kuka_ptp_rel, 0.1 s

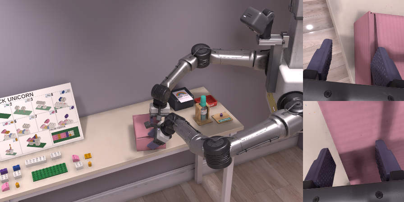R joints 92 13 -106 71 93 -73 -43, 625 -33 96, 9 2 -100, 98 19 9, 62. L joints 81 32 -96 95 42 -57 85, 651 103 89, 66 -16 -74, 1 -98 22, 61. Torso joints 315. Base. Camera 506 1574 1281, 8 -83 -55, -100 -7 -4

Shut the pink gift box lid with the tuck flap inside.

R: PTP_REL {A1 -0.59, A2 -0.66, A3 0.28, A4 -1.74, A5 1.09, A6 -1.18, A7 -1.34}
R: GRIP(62.2)
L: GRIP(60.3)
